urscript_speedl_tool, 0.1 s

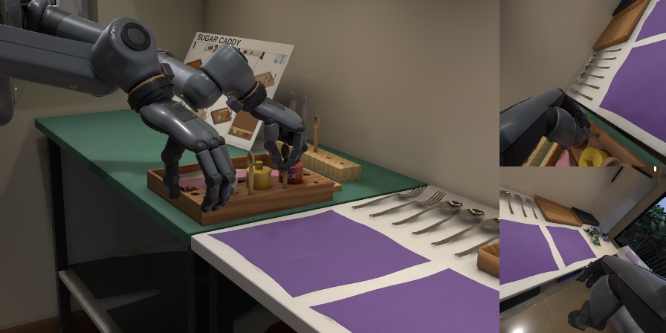R -69 308 893, 0 100 0, 88 0 -48, 55, tips 16 11 124, 27 82 125, 6 83 125, -16 83 121. L 74 370 1264, 4 99 14, -99 6 -12, 0, tips 17 -39 123, 24 -52 124, 6 -56 124, -14 -43 56. Base. Camera 1264, 0 29 96, 100 -2 0

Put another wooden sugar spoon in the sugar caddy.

speedl(in_tool([0.000, 0.000, 0.000, 0.00, 0.00, 0.00]), a=5) # right
rq_move(107) # right
set_thumb([0.000, 0.000, 0.000]) # right
set_index([0.000, 0.000, 0.000]) # right
set_middle([0.000, 0.000, 0.000]) # right
set_ring([0.000, 0.000, 0.000]) # right
speedl(in_tool([0.007, 0.001, 0.023, 0.00, 0.00, 0.00]), a=5) # left
rq_move(255) # left
set_thumb([0.000, 0.000, 0.000]) # left
set_index([0.000, 0.000, 0.000]) # left
set_middle([0.000, 0.000, 0.000]) # left
set_ring([0.000, 0.000, 0.000]) # left
set_base([0.000, 0.000, 0.00])
